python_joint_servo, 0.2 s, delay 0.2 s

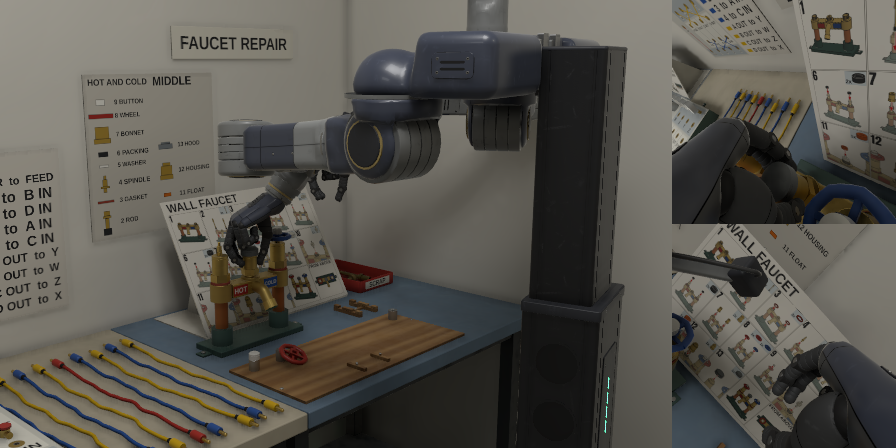R joints 76 96 -88 109 75 -59 37, 491 -304 1091, 0 0 -100, 100 4 0, 30, tips 15 24 124, 24 69 125, 7 69 125, -10 40 66, -22 39 60. L joints -17 84 -96 55 54 -98 115, 541 -81 989, 0 0 -100, -73 -68 0, 22, tips 16 -28 125, 24 -65 125, 6 -65 125, -10 -43 56, -22 -42 51. Torso joints 651. Base. Camera -394 1158 1380, 50 -84 -20, -86 -51 0
right.servo_j([1.319, 1.674, -1.535, 1.903, 1.305, -1.025, 0.651])
right.gripper.move(0.030)
right.move_thumb(0.015, 0.024, 0.124)
right.move_index(0.024, 0.069, 0.125)
right.move_middle(0.007, 0.069, 0.125)
right.move_ring(-0.010, 0.040, 0.066)
right.move_little(-0.022, 0.039, 0.060)
left.servo_j([-0.288, 1.460, -1.671, 0.964, 0.947, -1.705, 2.011])
left.gripper.move(0.022)
left.move_thumb(0.016, -0.028, 0.125)
left.move_index(0.024, -0.065, 0.125)
left.move_middle(0.006, -0.065, 0.125)
left.move_ring(-0.010, -0.043, 0.056)
left.move_little(-0.022, -0.042, 0.051)
torso.move(0.651)
base.move(0.000, 0.000, 0.000)

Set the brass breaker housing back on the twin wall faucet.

right.servo_j([1.318, 1.676, -1.532, 1.903, 1.307, -1.027, 0.652])
right.move_index(0.024, 0.068, 0.125)
right.move_ring(-0.010, 0.040, 0.065)
right.move_little(-0.021, 0.040, 0.059)
left.servo_j([-0.100, 1.489, -1.729, 1.244, 0.888, -1.458, 1.714])
left.gripper.move(0.007)
left.move_thumb(0.016, -0.041, 0.121)
left.move_index(0.023, -0.057, 0.123)
left.move_middle(0.006, -0.059, 0.122)
left.move_little(-0.021, -0.041, 0.051)
torso.move(0.650)
